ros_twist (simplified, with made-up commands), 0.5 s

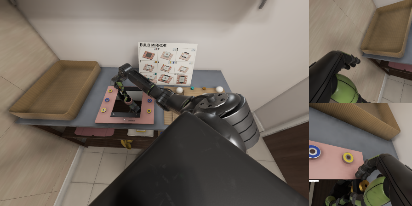R 640 -232 45, 1 0 -100, 97 25 1, 33, tips 16 23 125, 24 70 125, 6 72 126, -10 40 66, -22 39 59. L 441 275 450, 0 0 -100, -100 0 0, 96, tips 15 12 123, 21 -106 124, 4 -106 125, -13 -107 122, -28 -104 102. Base. Head -44 55. Camera 75 -48 618, 41 -40 -82, -69 -72 0

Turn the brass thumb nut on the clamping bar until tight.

right_twist: {linear: {x: 0.048, y: -0.046, z: -0.002}, angular: {x: 0.00, y: 0.00, z: 0.04}}
right_gripper: {position: 0.032}
right_thumb: {thumb_x: 0.000, thumb_y: 0.000, thumb_z: 0.000}
right_index: {index_x: 0.000, index_y: 0.000, index_z: 0.000}
right_middle: {middle_x: -0.001, middle_y: -0.002, middle_z: -0.002}
right_ring: {ring_x: 0.000, ring_y: 0.000, ring_z: 0.000}
right_little: {little_x: 0.000, little_y: 0.000, little_z: 0.000}
left_twist: {linear: {x: 0.000, y: -0.003, z: 0.001}, angular: {x: 0.00, y: 0.00, z: 0.00}}
left_gripper: {position: 0.096}
left_thumb: {thumb_x: 0.000, thumb_y: 0.000, thumb_z: 0.000}
left_index: {index_x: 0.000, index_y: 0.000, index_z: 0.000}
left_middle: {middle_x: 0.000, middle_y: 0.000, middle_z: 0.000}
left_ring: {ring_x: 0.000, ring_y: 0.000, ring_z: 0.000}
left_little: {little_x: 0.000, little_y: 0.000, little_z: 0.000}
cmd_vel: {linear: {x: 0.000, y: 0.000}, angular: {z: 0.000}}
head: {pan: 0.00, tilt: 0.00}
